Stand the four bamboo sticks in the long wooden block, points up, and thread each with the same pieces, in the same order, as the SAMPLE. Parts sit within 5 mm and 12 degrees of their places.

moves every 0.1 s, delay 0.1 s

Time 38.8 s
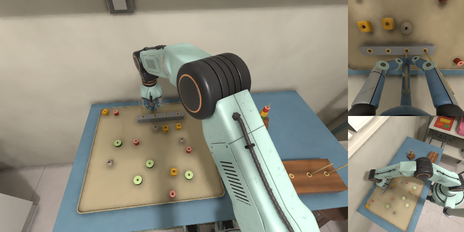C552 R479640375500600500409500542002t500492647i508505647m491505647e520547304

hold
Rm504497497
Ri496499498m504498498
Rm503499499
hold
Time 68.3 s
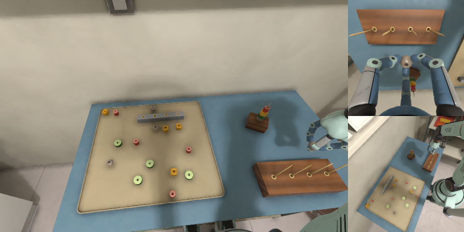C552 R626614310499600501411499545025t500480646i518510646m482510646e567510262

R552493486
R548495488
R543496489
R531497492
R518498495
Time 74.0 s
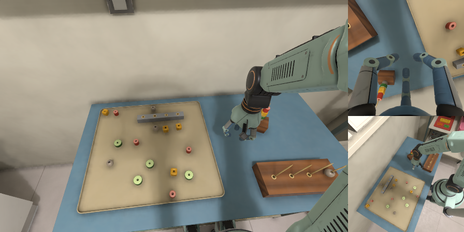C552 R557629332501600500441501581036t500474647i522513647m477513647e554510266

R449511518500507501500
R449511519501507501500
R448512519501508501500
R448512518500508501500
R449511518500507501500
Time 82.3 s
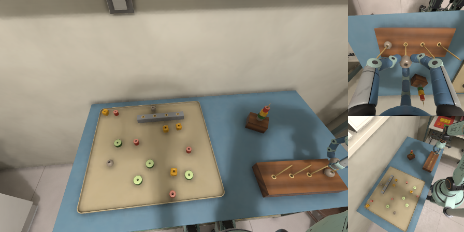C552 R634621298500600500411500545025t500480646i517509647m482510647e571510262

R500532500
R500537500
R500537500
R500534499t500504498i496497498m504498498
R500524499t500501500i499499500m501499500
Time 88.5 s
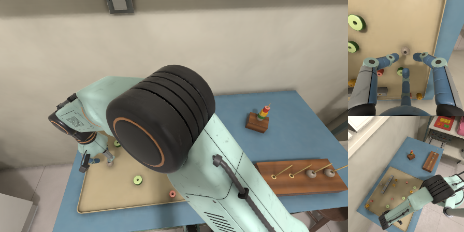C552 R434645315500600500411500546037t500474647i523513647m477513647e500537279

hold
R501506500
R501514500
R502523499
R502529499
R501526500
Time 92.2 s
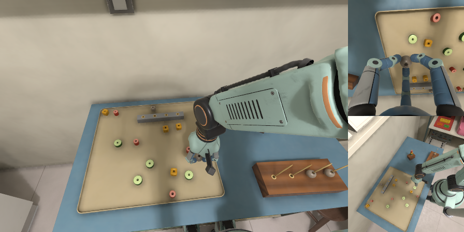C552 R530628307499600500411499546025t500480647i518509647m482510646e554505247

R553487497
R553487497
R552487497
R553487497
R553487498
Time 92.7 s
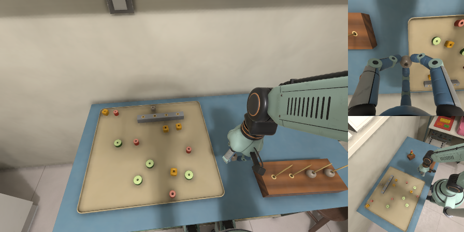C552 R559621305499600500411499546025t500480647i518509647m482510646e552505237

R553488498
R553488497
R553489497
R553490498
R554491498
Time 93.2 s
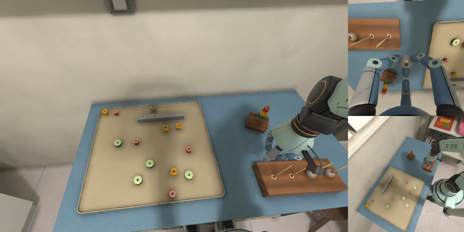C552 R585615303499600501411499546025t500480647i518509647m482510646e548505240

R553493498
R551495497
R545496498
R533497498
R520499499
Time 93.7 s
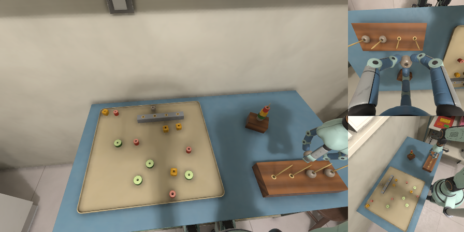C552 R613611301499600500411499546025t500480647i518509647m482510646e556506253

R510499500t500504498i495498498m504498498
Ri495499498
hold
Ri495498498m504498499
Rt500503499
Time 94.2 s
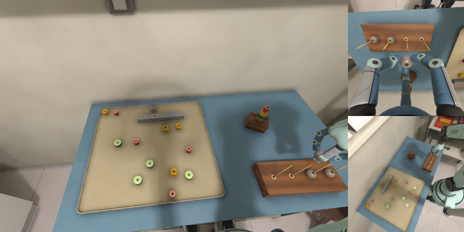C552 R617611301500600500411500545025t500480646i518510647m482510646e557506253

hold
hold
R499505497
R498511493
R498514492
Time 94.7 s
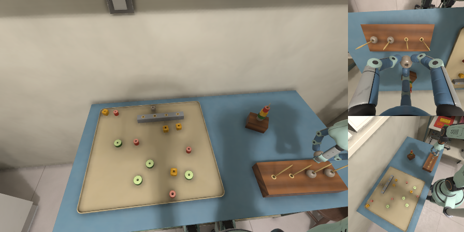C552 R617613300500600500411500546025t500480646i517511647m481510647e557507254

R499515493
R499514495
R500514498
R501519500
R501525500
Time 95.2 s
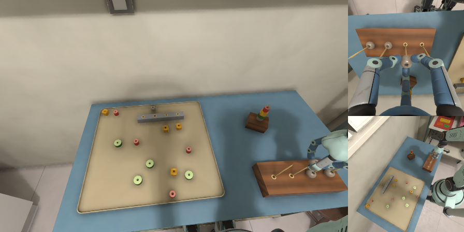C552 R616621297500600500411500546025t500480646i517511647m481510647e561507256

R501532500
R501537500i496496498m506498498
R501537500i495496498
R501534500i496497498m505498498
R501525499t500501500i498500500m501499500
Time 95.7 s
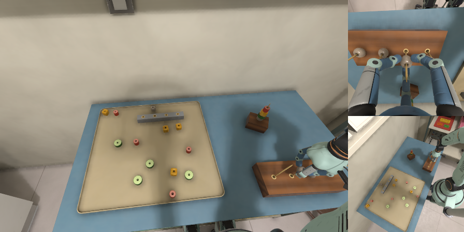C552 R617639297500600500411500546025t500480646i518510647m482511647e571512266

R500515499t500499500i500501500m498500500
R499507500t500497500i502502500m496502500
Rt500495500i504503500m495503500
R500500500t500495500i505503500
hold
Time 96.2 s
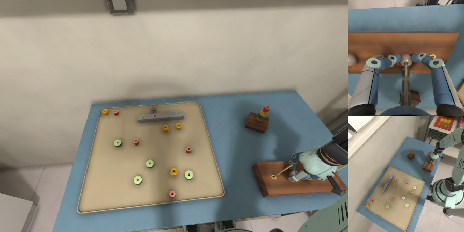C552 R617646297500600500411500546031t500477646i520512647m479512647e574513269

R500499500i502501500
R500493500m500500499
R500486500
R500474500
R500464500
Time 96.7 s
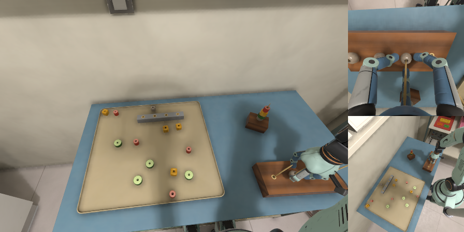C552 R617642297500600500411500545037t500474647i523514647m477513647e572512267

R500458500
R500457501t500496500i503501499m497502500
R495460501
R488466502
R475477503
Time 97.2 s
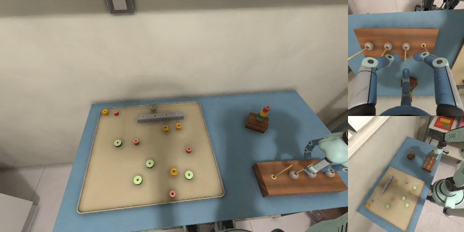C552 R615619297501600500411500546043t500471647i525514646m474515646e557506253

R463488504
R454497505
R448502506
R446505506
R446507506
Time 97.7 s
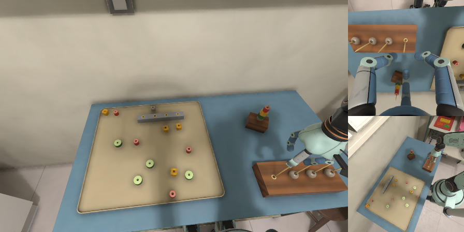C552 R592615300501600500411501546044t500470647i526515646m474515646e548505240

R447510506
R448512506
R447514506
R447515506
R446516506
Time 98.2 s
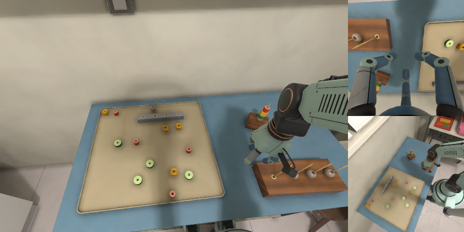C552 R564621303501600500411501546044t500470647i526515646m474515646e552505237

R446516506
R447516506
R446516506
R447515506
R447516506
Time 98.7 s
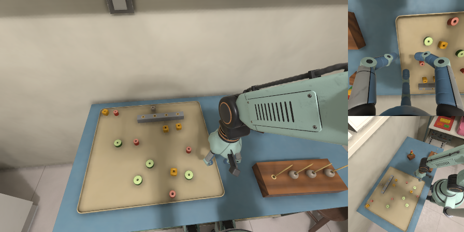C552 R535629307501600500411501546044t500470647i526515646m474515646e553506249

R447516506
R447516506
R446516506
R446516506
R447516506
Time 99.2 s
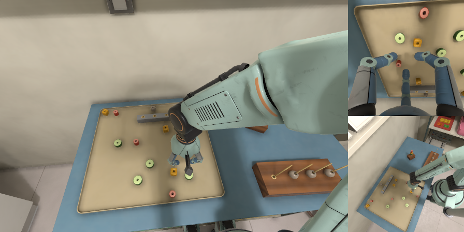C552 R509636310501600500411501546044t500470647i526515646m474515646e544510263

R447516506
R450515506
R456514505
R468511504
R481507502
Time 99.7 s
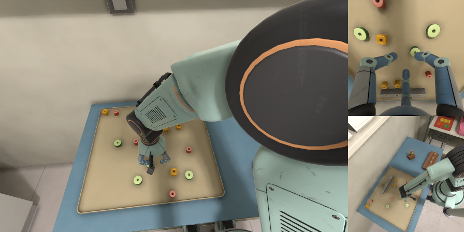C552 R481644313501600500411501546044t500470647i526515646m474515646e526519275

R491503501
hold
hold
hold
hold
hold
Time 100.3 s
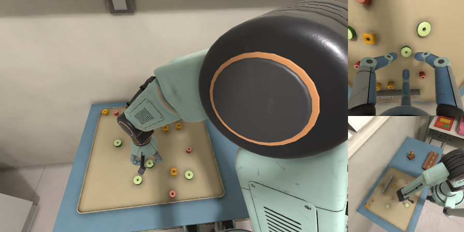C552 R477646313500600500411500546044t500470647i526515646m474515646e524520276

hold
R500507500
R499514501
R499524501
R500530501
R500526500
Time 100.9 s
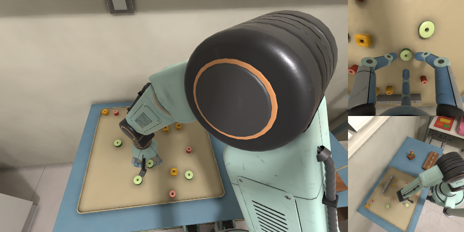C552 R477655314500600500411500546044t500470647i526515646m474515646e520525280

R500518500t500506500i495498500m505497500
R500510500t500501500i499500500m501499500
R501505500t500505499i495497499m505497499
R500502500t500505500i496498500m504498500
Rt500505500
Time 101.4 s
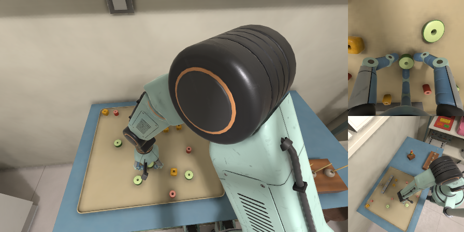C552 R477661314500600500411500546035t500475646i522513646m478513646e517527283

Rt500504501i497498501m503498501
Rt500499500i497498500m499500500
R500499500t500502499i498499499m502499499
R500494500t500504498i496498498m505498498
R501487500i497498498
R507482500
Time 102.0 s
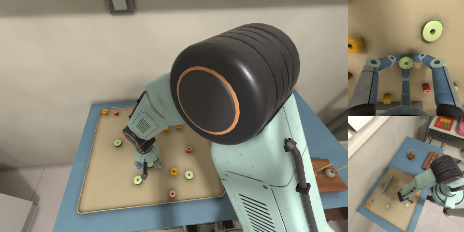C552 R477658314500600500411500546030t500478646i520512646m480512646e519526282

R514480499
R523480498i496498499
R531481498m503497499
R541481498
R549482497
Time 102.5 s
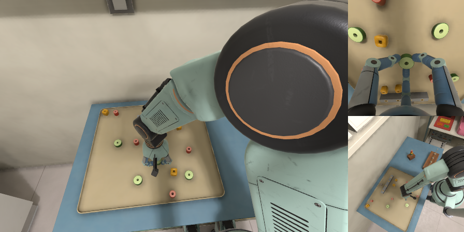C552 R489648313499600500411499546030t500478646i520512646m480512646e528519277

R552483497
R552483497i496498498m505497498
R551483497t500504499i495497498
R551483497
R553482497
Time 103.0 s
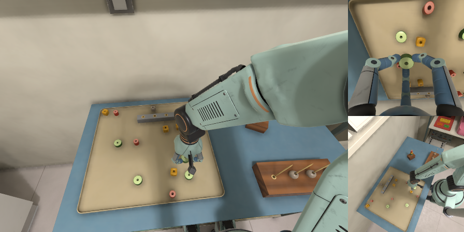C552 R520638311499600500411499546029t500478646i520512646m480511646e548509261

R552483497
R551483497
R552483498
R552483498
R553483497
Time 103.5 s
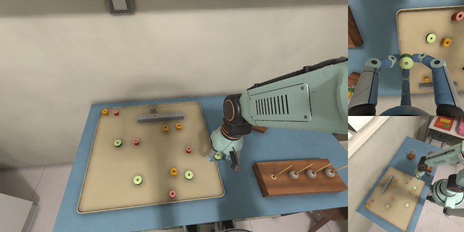C552 R546629309499600500411499546029t500478646i520512646m480511646e553506249

R552483497
R552483498
R552483498
R553483498
R554484498
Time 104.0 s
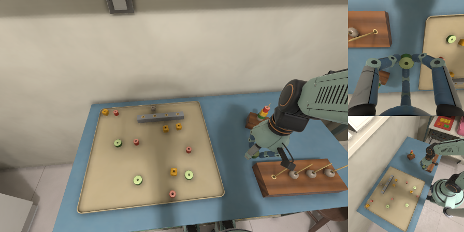C552 R577619307499600500411499546029t500478646i520512646m480511646e551505242

R553487498
R554491498
R556494498
R556496498
R556497497
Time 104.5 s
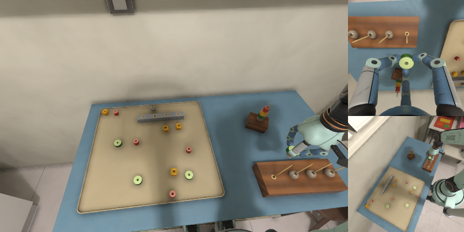C552 R606614305499600500411499545029t500478646i520512646m480511646e555506252

R556497497
R556497498
R557498498m506498498
R556498498
R551498497
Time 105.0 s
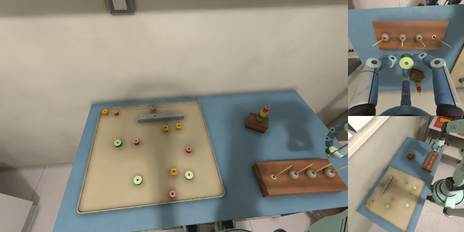C552 R633612304499600500411499545029t500478646i520512646m480512646e567509261

R546498497
R534499499
R521499500
R510499500t500503499i496498498m504498498
R503500500t500502499m503498499
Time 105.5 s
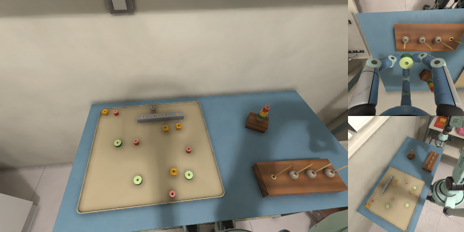C552 R652611302500600500411500545029t500478646i520511646m480512646e581514266

Ri496498499
hold
Rt500503499
hold
hold
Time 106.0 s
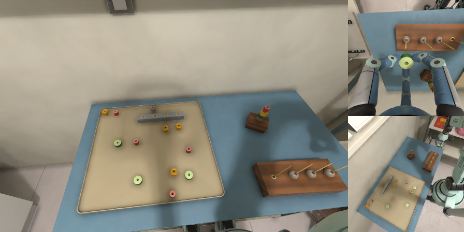C552 R652611303500600500411500546030t500478646i520512647m480512646e581514266

R501505497
R501510493
R502514491
R502516491
R501515495
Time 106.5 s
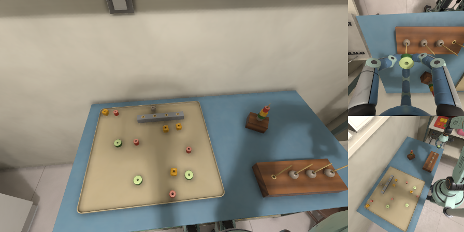C552 R653617299500600500411500545030t500478646i520512647m480512646e583515266

R500514498
R499515500
R499518500
R499526500
R499533500
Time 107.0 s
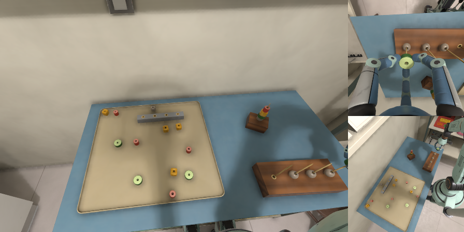C552 R653627299500600500411500546030t500478646i520512647m480512646e587517268

R499534501
R499531500t500502500i497498499m503498499
R499524500t500501500i499499500m501499500
R499515500t500499500i501501500m499501500
R500507500t500497500i503502500m497502500
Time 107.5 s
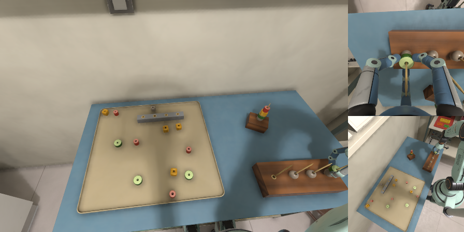C552 R652642299500600500411500545031t500477647i521512647m479512647e593521272

Rt500495500i504503500m495503500
Rt500493500i505503500m494503500
Rm497502500
hold
R500498500
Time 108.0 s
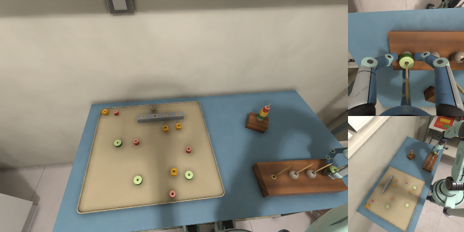C552 R652642299500600500411500546044t500470647i526515647m474515647e593522273

R500493500
R500486500
R500473500
R500463500
R499457500
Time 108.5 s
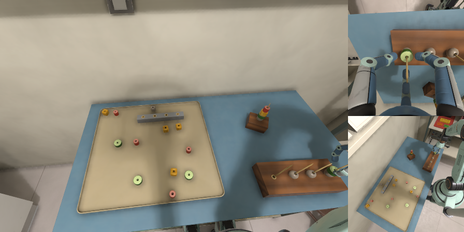C552 R652631299500600500411500546045t500470647i526515647m474515647e588518269

R497457501
R488464501
R477472502
R463484503
R451494504
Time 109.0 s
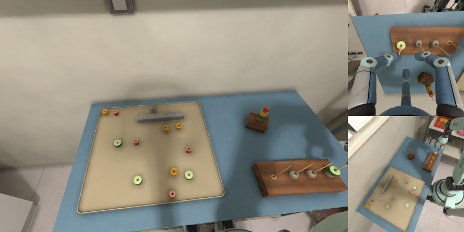C552 R645614300501600500411500546045t500470647i526515647m474515647e578512264

R446500504
R445502503
R445502502
R445502502
R445502502
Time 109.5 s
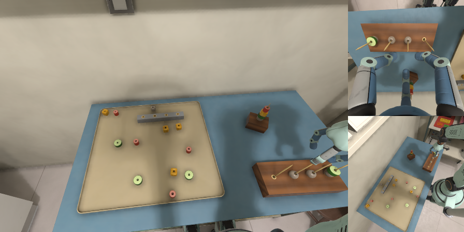C552 R612614302501600500411501546045t500470647i526516647m474515647e556506253

R445502502
R445502502
R445503501
R445506501
R446509500
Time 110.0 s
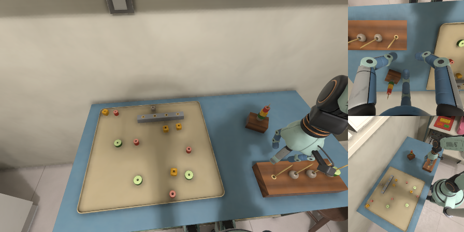C552 R583616303501600500411501546045t500470647i526515647m474515647e548505239

R445512500
R446514500
R446514500
R446514499
R445515498
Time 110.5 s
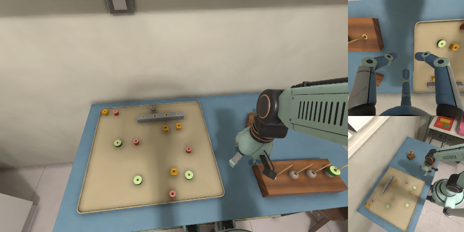C552 R553623302501600500411501546045t500470647i526515647m474515647e554504236

R446514498
R446514498
R446514498
R445515498
R445515497
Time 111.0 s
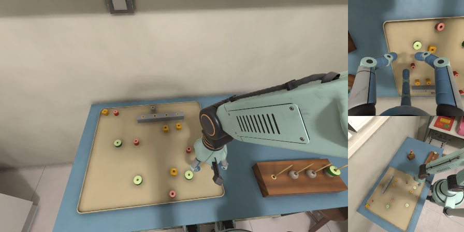C552 R524631301501600500411501546045t500470647i526515647m474515647e554506249

R446515496
R445515496
R444515496
R445515495
R446515495
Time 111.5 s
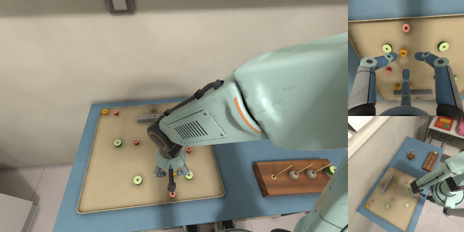C552 R494638299501600500411501546045t500470647i526515647m474515647e539511263

R446514495
R448514495
R454513495
R467510496
R480506498
